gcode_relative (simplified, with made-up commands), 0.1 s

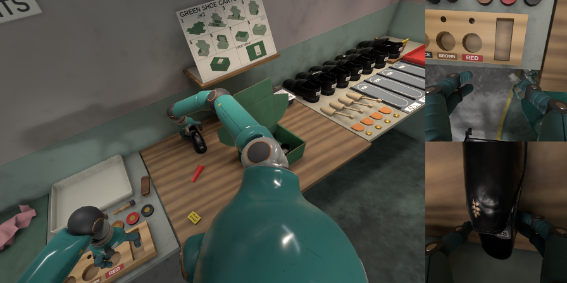R 504 -624 38, -8 -38 -92, 74 59 -31, 72, tips 0 -45 145, 12 44 147, -12 44 146. L 421 56 162, 10 0 -100, -65 -76 -6, 74, tips 0 46 146, 12 -45 146, -12 -45 146. Base. Camera -10 132 824, 34 -63 -70, -93 -35 -14

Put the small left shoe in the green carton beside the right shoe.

T1 G91 G1 X0.0 Y0.0 Z0.0 A0.0 B0.0 C0.0 S62.9
T1 M100 (thumb) 0.0 1.0 0.0
T1 M100 (index) 0.0 -1.0 0.0
T2 G91 G1 X0.0 Y0.0 Z0.0 A0.0 B0.0 C0.0 S73.9
